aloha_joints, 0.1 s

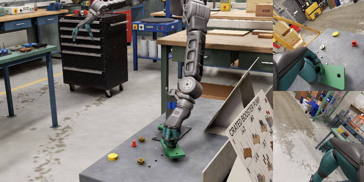R joints 68 44 -80 99 -138 67 -119, 612 -174 290, 0 0 -100, 100 0 0, 96, tips 15 -12 123, 21 106 124, 4 106 125, -13 107 122. L joints -4 76 -68 39 -139 -16 -90, 184 863 50, -1 1 -100, -68 -73 0, 21, tips 15 -29 124, 25 -64 126, 6 -65 125, -10 -42 57. Torso joints 470. Base. Camera 354 2145 663, -3 -95 -30, -100 4 -2
[-0.066, 1.332, -1.185, 0.688, -2.418, -0.273, -1.576, 0.22, 0.015, -0.029, 0.124, 0.025, -0.064, 0.126, 0.006, -0.065, 0.125, -0.010, -0.042, 0.057, 1.183, 0.775, -1.392, 1.729, -2.413, 1.161, -2.073, 1.00, 0.015, -0.012, 0.123, 0.021, 0.106, 0.124, 0.004, 0.106, 0.125, -0.013, 0.107, 0.122, 0.470, 0.000, 0.000, 0.000]

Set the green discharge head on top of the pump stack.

[-0.086, 1.366, -1.172, 0.726, -2.393, -0.267, -1.589, 0.06, 0.018, -0.060, 0.111, 0.021, -0.046, 0.119, 0.006, -0.049, 0.118, -0.010, -0.042, 0.057, 1.182, 0.772, -1.392, 1.727, -2.414, 1.161, -2.072, 1.00, 0.015, -0.012, 0.123, 0.021, 0.106, 0.124, 0.004, 0.106, 0.125, -0.013, 0.107, 0.122, 0.470, 0.000, 0.000, 0.000]
